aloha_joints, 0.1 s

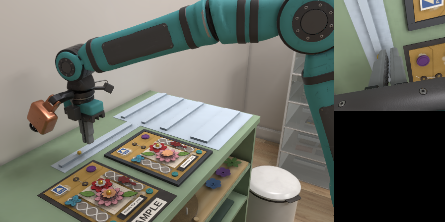R joints -3 17 91 0 72 -76, 813 39 48, 0 0 -100, -98 19 0, 5. Camera 290 671 494, 36 -83 -42, -92 -39 -2
[-0.051, 0.295, 1.597, 0.001, 1.250, -1.326, 0.05]

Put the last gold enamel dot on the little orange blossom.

[-0.066, 0.336, 1.548, 0.003, 1.254, -1.312, 0.07]
